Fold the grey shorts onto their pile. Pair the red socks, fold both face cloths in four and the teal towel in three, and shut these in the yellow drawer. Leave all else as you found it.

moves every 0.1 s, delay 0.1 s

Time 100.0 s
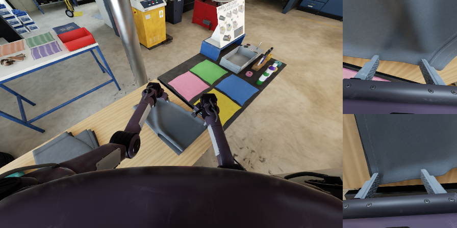C558 R549667347500600501432500573084e557619256 L486667391517591537409500542084e459605282 E500558

R494475499 L497476497
R495481498 L498481497
R497490498 L499490498
hold
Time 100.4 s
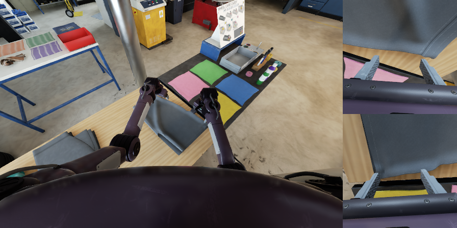C558 R547660346500600501432500573084e557619257 L485660391517591537409500542084e459606281 E500558

hold
R493499504 L498499487499502501500
R485499509500500500496 L495499473497504502496
R478499513 L492500461495506503500
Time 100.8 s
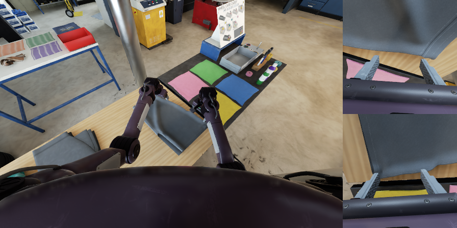C558 R544660349500600500432500573084e556618259 L484660385517592535410499545084e458609276 E500558

R474500516500501500493 L492500454494507504493
R474500518 L492501452493508505500
R474500517500501500496 L493501454492508505500
R476500516 L493501457492508505497
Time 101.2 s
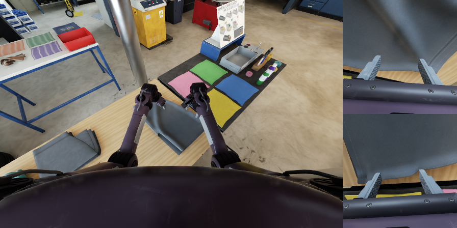C558 R533661357501600500433501574073e552614268 L481660365513596524416498555077e456616263 E500558

R478501515501501500497 L494500460493509505493
R480501513 L495500463493509505500
R482501511 L496501467493508505500
R490500506 L498501480495505503500
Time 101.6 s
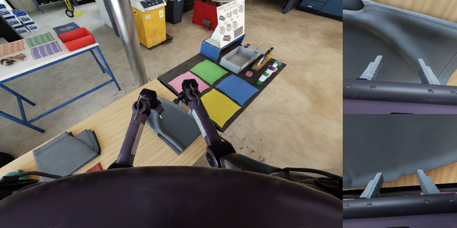C558 R523661363501600500433501574070e548610275 L479661348508599511425498566070e454619255 E500558

R497500501 L500500493
R500500499500500501497 L501499498499500500497
R496500502 L499499491498502502500
R489502507500501500500 L498500479495506504500e494502495
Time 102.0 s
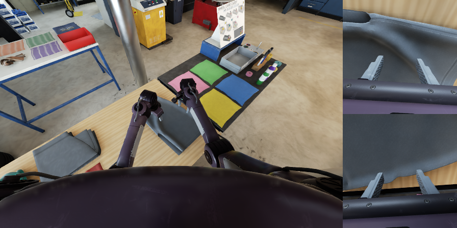C558 R521662365500600500433500575067e546609276 L478661345506600508427499568067e454619254 E500558

R485507508 L498507475494507504500
R486515507 L498516477495506504500
R490518506 L499521482496505504500
R494518504 L500521488498504502500
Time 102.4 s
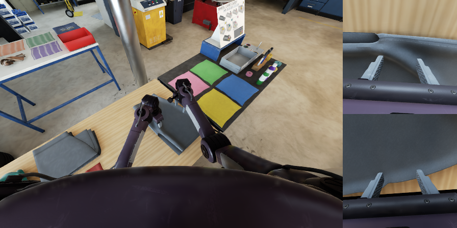C557 R517668368500600500434501575067e543605281 L478667337501600501433500574067e451620250 E500558

R497512501 L500514493499502501500
L501505497
L501500499
hold
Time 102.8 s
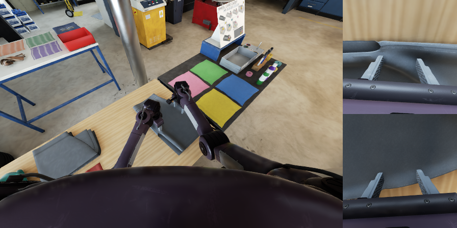C558 R516671369500600500434500575067e542604282 L478671335500600500434500575067e450621249 E500558

hold
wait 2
R501500499 L501499500
hold
hold
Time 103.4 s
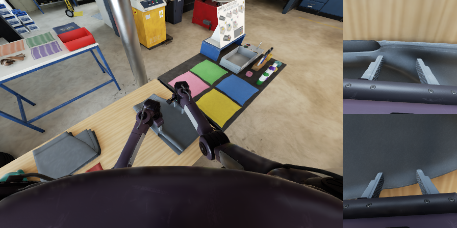C558 R516671369500600500434500575067e542604282 L478671335500600500434500575067e450621249 E500558

L500499499
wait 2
R501501499 L500501499
R501503499 L500502499
R500503499 L500503499
R500502499 L500503499
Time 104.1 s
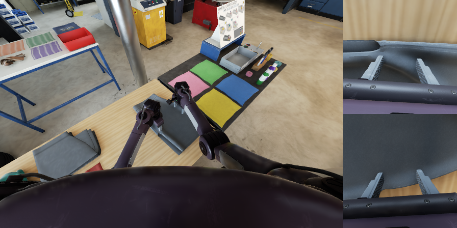C558 R516672369500600500434500575067e542604283 L478672335500600500434500575067e450621249 E500558

R500503498 L500502499
R500503498 L500501499
R500503499 L500501499
R501503499 L500502499
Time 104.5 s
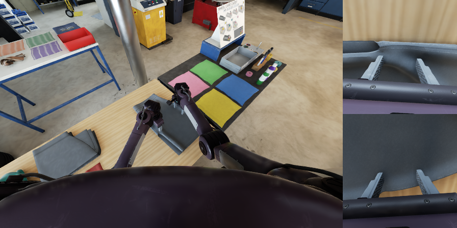C558 R516674369500600500434500575067e541603283 L478673335500600500434500575067e450621249 E500558

R501503499 L500502499500500500497
R501503499 L501501499
R500502499500500500497 L501501499
R500501498500500500509 L500501499
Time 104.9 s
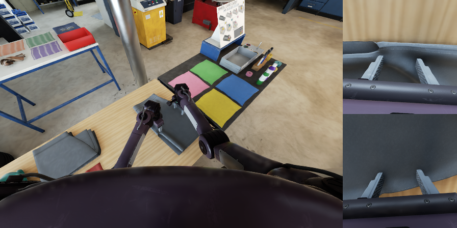C558 R516676369500600500434500575067e541603283 L478674335500600500434500575064e450621249 E500558

R500502498 L500501499
R501503499500500500504 L500501499500500500496
R500504499 L500501499
R500505498500500500506 L500502500
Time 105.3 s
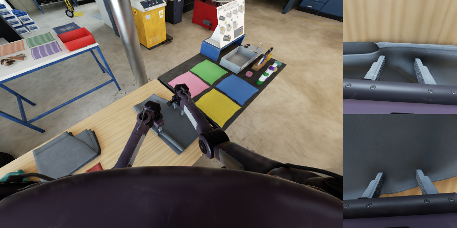C557 R516676369500600500434500575064e541602284 L478675336500600500434500575060e450621249 E500558

L501503500
L501503500
R501504497 L500503499
R501504497500500500504 L500503499500500500494
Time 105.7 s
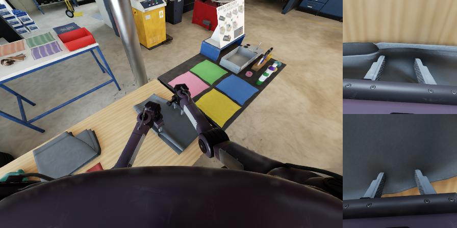C557 R516676370500600500434500575061e541602284 L478676336500600500434500575060e450621250 E500558

hold
L500502499
hold
L500502499
